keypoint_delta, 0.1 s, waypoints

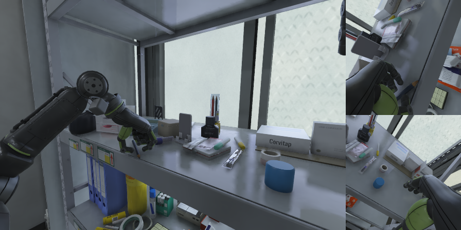R 163 -56 129, 0 100 0, 62 0 79, 96, tips 15 -12 123, 21 106 124, 4 106 125, -13 107 122, -28 104 102. L -104 173 435, -7 98 19, -94 0 -34, 11, tips 17 -28 106, 18 -66 108, 6 -43 75, -10 -40 67, -21 -39 60. Camera 1496, 0 14 99, 100 0 0

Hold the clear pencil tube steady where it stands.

R500500501501500500501500500 L500508499504499502495499499t501500500i500500500m500500500r500499500l500500500
